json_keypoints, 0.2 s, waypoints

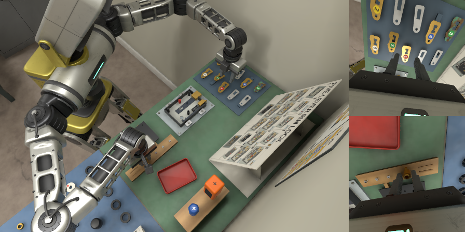R 307 -184 32, 0 0 -100, -49 -87 0, 25. L 523 250 76, 0 0 -100, 89 -45 0, 41. Base. Camera 551 -396 896, -20 43 -88, 95 31 -6
{"right": {"points": [307.6, -183.9, 151.6, 318.4, -164.0, 31.6, 296.2, -203.2, 31.6]}, "left": {"points": [522.9, 250.1, 196.2, 549.7, 236.1, 76.2, 495.6, 263.2, 76.2]}, "base": [0.0, 0.0, 0.000]}

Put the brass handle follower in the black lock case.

{"right": {"points": [307.4, -184.1, 159.5, 315.4, -169.4, 39.5, 299.0, -198.2, 39.5]}, "left": {"points": [522.9, 250.0, 196.2, 549.8, 236.1, 76.2, 495.7, 263.2, 76.2]}}
